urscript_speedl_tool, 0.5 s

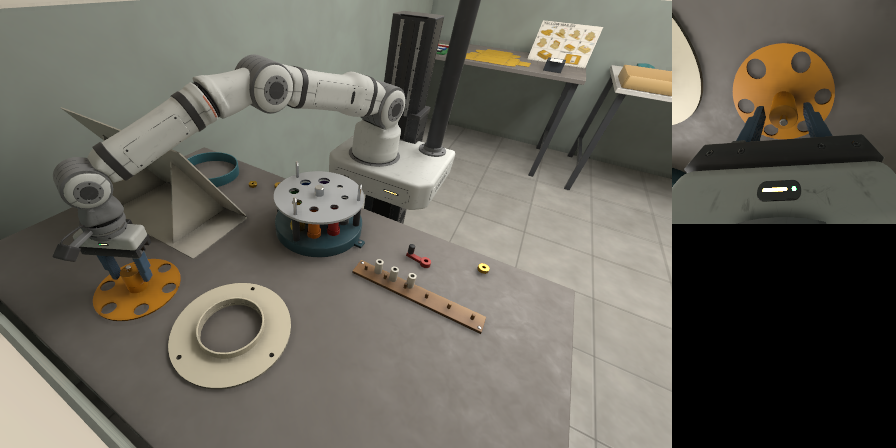R -407 532 464, 0 100 0, -100 0 5, 55. Base. Camera 578, 3 63 77, 100 -5 0

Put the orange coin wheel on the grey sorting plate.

speedl(in_tool([0.000, -0.001, 0.005, 0.00, 0.00, 0.00]), a=5)
rq_move(241)
set_base([0.000, 0.000, 0.000])
